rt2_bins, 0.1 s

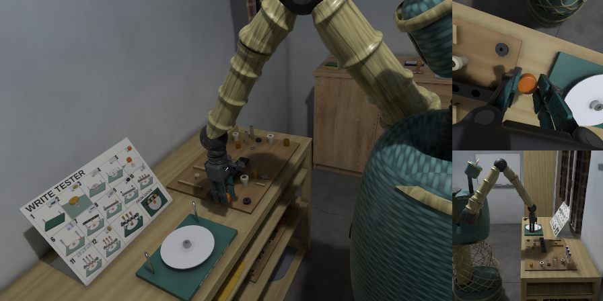R 630 -64 99, 0 -1 -100, -2 100 -1, 33. Base. Camera 105 595 794, 51 -68 -53, -84 -52 -13

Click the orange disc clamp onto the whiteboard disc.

0 130 147 128 128 128 128 201 128 128 128
